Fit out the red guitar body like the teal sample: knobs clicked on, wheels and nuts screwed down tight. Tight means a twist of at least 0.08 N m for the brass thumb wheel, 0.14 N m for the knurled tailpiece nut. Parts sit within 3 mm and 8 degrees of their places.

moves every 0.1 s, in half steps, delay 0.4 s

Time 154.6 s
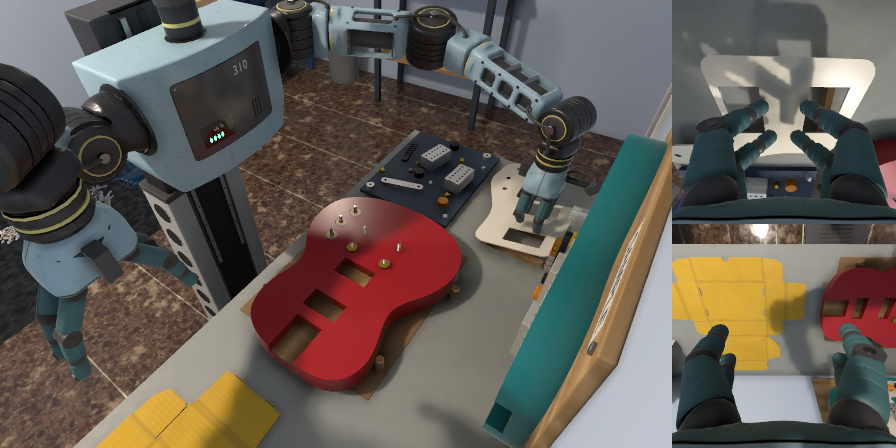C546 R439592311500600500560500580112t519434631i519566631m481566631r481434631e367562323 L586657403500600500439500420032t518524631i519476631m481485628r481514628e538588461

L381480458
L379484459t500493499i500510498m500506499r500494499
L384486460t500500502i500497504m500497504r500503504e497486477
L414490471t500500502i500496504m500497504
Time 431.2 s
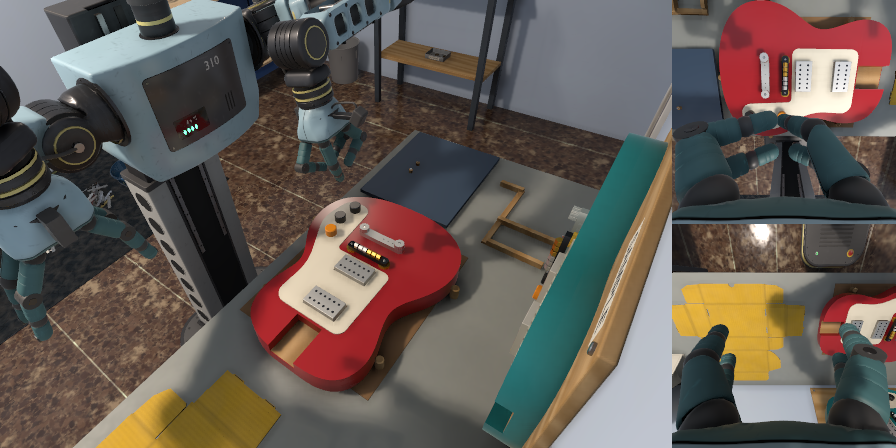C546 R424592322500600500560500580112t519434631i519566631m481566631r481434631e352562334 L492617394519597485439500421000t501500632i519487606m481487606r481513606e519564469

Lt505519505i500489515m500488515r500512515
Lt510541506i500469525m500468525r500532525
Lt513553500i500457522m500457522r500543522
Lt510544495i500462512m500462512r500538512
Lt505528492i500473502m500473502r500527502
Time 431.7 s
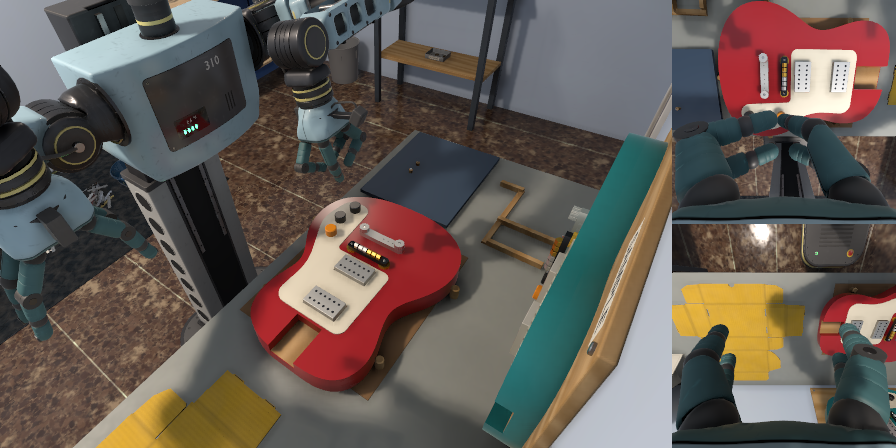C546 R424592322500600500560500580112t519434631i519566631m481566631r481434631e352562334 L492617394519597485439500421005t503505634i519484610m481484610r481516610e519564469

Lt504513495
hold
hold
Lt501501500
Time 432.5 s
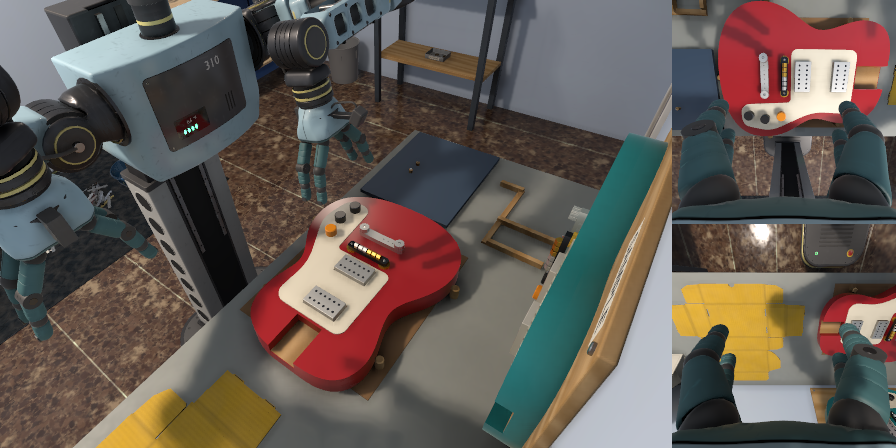C546 R424592322500600500560500580112t519434631i519566631m481566631r481434631e352562334 L492617394519597485439500421112t518566631i519434631m481434631r481566631e519564469

hold
hold
hold
hold
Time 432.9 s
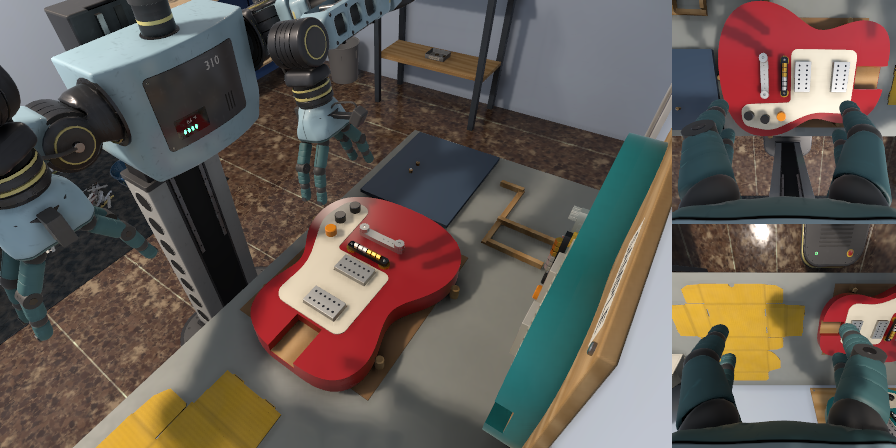C546 R424592322500600500560500580112t519434631i519566631m481566631r481434631e352562334 L492617394519597485439500421112t518566631i519434631m481434631r481566631e519564469

hold
hold
hold
hold
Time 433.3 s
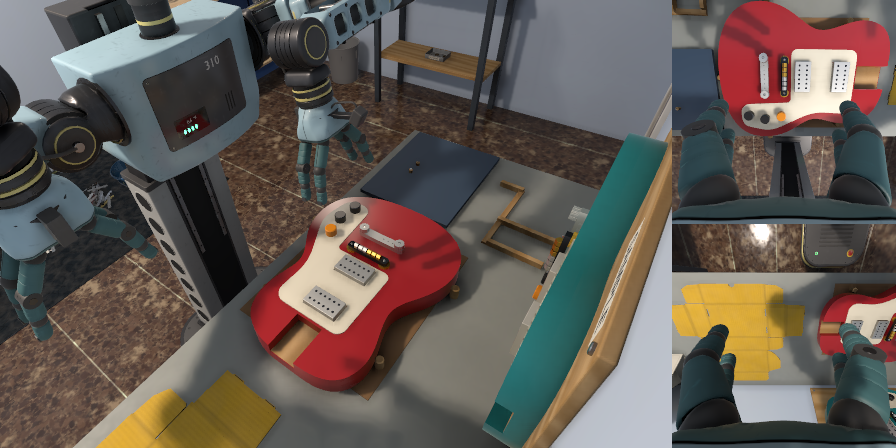C546 R424592322500600500560500580112t519434631i519566631m481566631r481434631e352562334 L492617394519597485439500421112t518566631i519434631m481434631r481566631e519564469

done
